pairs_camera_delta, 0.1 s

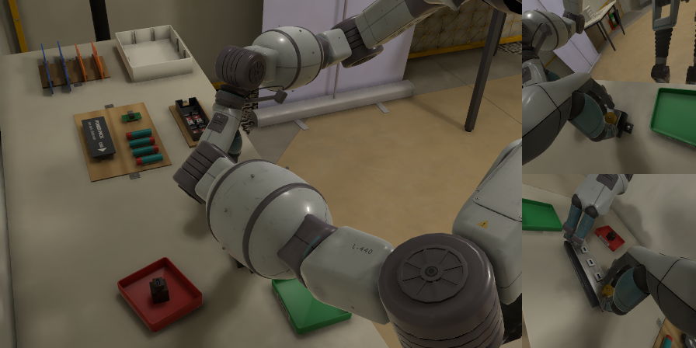R -86 20 1288, 0 79 61, -53 52 -68, 35, tips 21 29 154, 34 85 155, 9 84 154. L -21 118 1157, 0 80 60, -40 55 -73, 37, tips 19 -27 154, 34 -85 155, 9 -86 155. Camera 858, 1 -80 -60

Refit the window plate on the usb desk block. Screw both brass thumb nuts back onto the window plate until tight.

R: position x=+0 y=-1 z=-2 rotation rx=-0.1 ry=-17.2 rz=-13.5 grip=-2 thumb thumb_x=+0 thumb_y=+2 thumb_z=+0 middle middle_x=+0 middle_y=+0 middle_z=+0 | L: position x=-1 y=+1 z=-1 rotation rx=+0.3 ry=-17.1 rz=-12.3 grip=-4 thumb thumb_x=+2 thumb_y=-4 thumb_z=+0 index index_x=+0 index_y=+0 index_z=+0 middle middle_x=-1 middle_y=+1 middle_z=+0
